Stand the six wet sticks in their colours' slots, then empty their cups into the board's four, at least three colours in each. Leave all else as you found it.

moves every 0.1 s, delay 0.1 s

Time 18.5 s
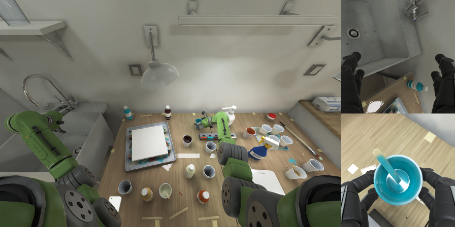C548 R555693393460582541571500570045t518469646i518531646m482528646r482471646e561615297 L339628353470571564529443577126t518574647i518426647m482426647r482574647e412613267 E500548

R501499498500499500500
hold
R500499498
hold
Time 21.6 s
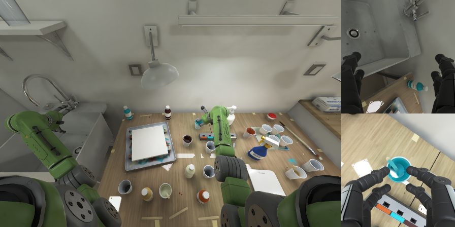C548 R554672385494588547584480550027t518478646i518522646m482521646r482479646e548616278 L339628353470571564529443577126t518574647i518426647m482426647r482574647e413613267 E500548

R487499494501517484500t500505499i500494499m500495499r500505499
R487500493500518484500t500501500i500499500m500499500r500501500
R487499494500518484500t500502499i500498500m500498500r500503499
R489499494500515486500t500504499i500495499m500496499r500506499
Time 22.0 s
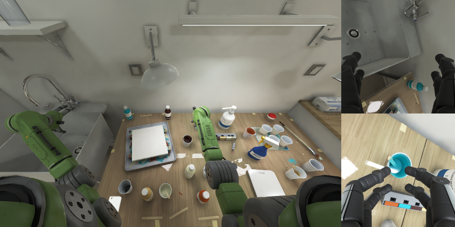C548 R548672382531584544586456524024t518480646i518520646m482520646r482480646e539616278 L339628353470571564529443577126t518574647i518426647m482426647r482574647e412613267 E500548

R492499496501511489500t500500501i500500501m500500501r500500501
R496500497501506494500t500503500i500495499m500495499r500505499
Rt500498501i500502501m500501501r500497501
hold
